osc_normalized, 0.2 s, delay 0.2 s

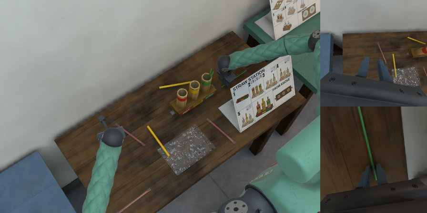R 746 -408 15, -9 -18 -98, -100 1 9, 18. L 732 371 345, 51 -17 -84, -31 -95 0, 26. Base. Camera 27 617 1876, 39 -29 -87, -60 -80 0

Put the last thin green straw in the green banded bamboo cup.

[0.000, 0.000, 0.000, 0.000, 0.000, 0.000, 1.00, 0.000, 0.000, 0.000, 0.000, 0.000, 0.000, 0.52, 0.000, 0.000, 0.000]
